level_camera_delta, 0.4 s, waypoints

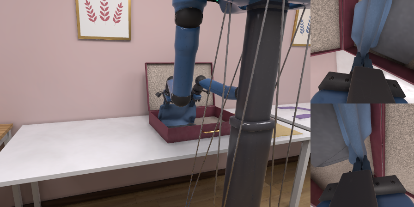R 274 386 1493, -16 87 47, -27 -50 82, 8. L 79 386 1428, -16 87 48, 27 50 -82, 12. Base. Camera 566, 0 25 97, 100 -2 0

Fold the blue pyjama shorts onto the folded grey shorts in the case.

R499500500500500500498 L499500500500500500495 B500500500
